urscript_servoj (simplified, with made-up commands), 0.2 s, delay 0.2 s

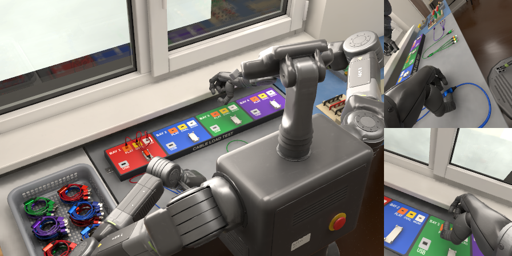R joints 103 49 -124 92 51 -18 84, 609 -216 108, 14 40 -91, 99 -1 15, 13, tips 17 27 106, 17 67 107, 7 43 74, -10 41 66, -22 39 60. L joints 38 37 -60 119 54 -64 -12, 337 35 2, 0 1 -100, -23 97 1, 13, tips 17 -28 106, 17 -67 108, 6 -44 74, -10 -40 66, -21 -39 60. Torso joints 245. Base. Camera -482 551 1160, 64 -39 -67, -52 -85 0
right: servoj([1.8037, 0.8627, -2.1691, 1.6051, 0.8871, -0.3057, 1.4690])
right: rq_move(221)
right: set_thumb([0.017, 0.027, 0.106])
right: set_index([0.017, 0.067, 0.107])
right: set_middle([0.007, 0.043, 0.074])
right: set_ring([-0.010, 0.041, 0.066])
right: set_little([-0.022, 0.039, 0.060])
left: servoj([0.6590, 0.6494, -1.0537, 2.0777, 0.9459, -1.1165, -0.2047])
left: rq_move(222)
left: set_thumb([0.017, -0.028, 0.106])
left: set_index([0.017, -0.067, 0.108])
left: set_middle([0.006, -0.044, 0.074])
left: set_ring([-0.010, -0.040, 0.066])
left: set_little([-0.021, -0.039, 0.060])
set_torso([0.245])
set_base([0.000, 0.000, 0.0000])

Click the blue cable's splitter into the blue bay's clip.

right: servoj([1.8041, 0.8612, -2.1704, 1.6032, 0.8894, -0.3045, 1.4680])
left: servoj([0.6420, 0.6481, -1.0611, 2.0585, 0.9353, -1.0897, -0.2225])
left: rq_move(221)
left: set_thumb([0.017, -0.027, 0.106])
left: set_little([-0.021, -0.039, 0.059])
